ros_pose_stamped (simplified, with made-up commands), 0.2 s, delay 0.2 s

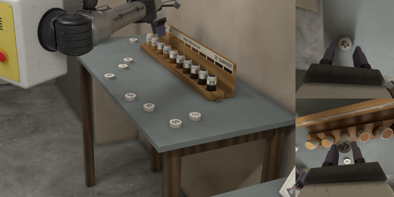R 728 -40 947, 21 -12 -97, -49 -87 0, 38. L 726 339 864, 17 -10 -98, -50 -87 0, 51. Base. Camera -882 -1201 1518, 73 55 -41, 61 -79 1
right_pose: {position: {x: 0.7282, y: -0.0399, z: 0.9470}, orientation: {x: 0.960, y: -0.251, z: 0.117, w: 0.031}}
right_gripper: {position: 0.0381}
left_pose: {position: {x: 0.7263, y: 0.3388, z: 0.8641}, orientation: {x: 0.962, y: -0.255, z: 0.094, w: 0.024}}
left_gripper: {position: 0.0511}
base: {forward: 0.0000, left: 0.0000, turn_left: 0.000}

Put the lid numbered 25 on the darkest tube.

right_pose: {position: {x: 0.7282, y: -0.0397, z: 0.9389}, orientation: {x: 0.960, y: -0.251, z: 0.118, w: 0.031}}
right_gripper: {position: 0.0299}
left_pose: {position: {x: 0.7267, y: 0.3387, z: 0.8572}, orientation: {x: 0.962, y: -0.255, z: 0.095, w: 0.024}}
base: {forward: -0.0001, left: -0.0001, turn_left: 0.000}
